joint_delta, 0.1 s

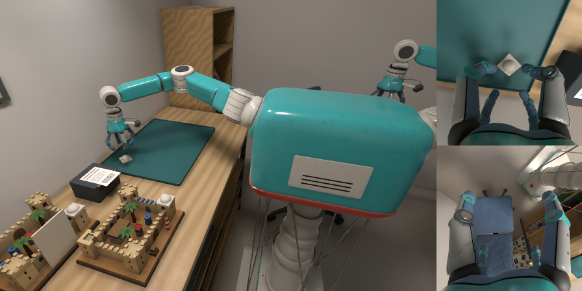R joints 95 75 -60 125 116 -98 -15, 345 -240 260, 0 0 -100, 0 100 0, 126, tips 0 -73 123, 72 0 123, 0 72 123, -72 0 123. L joints 76 69 121 82 85 83 101, 36 768 89, 0 0 -100, -57 -82 0, 58, tips 0 35 123, 36 0 123, 0 -36 123, -36 0 123. Torso joints 370. Base. Camera -661 158 632, 81 22 -54, 27 -96 1

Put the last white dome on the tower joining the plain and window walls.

L474498552496512467499501t500500500i500500500m500500500r499500500 B500500500
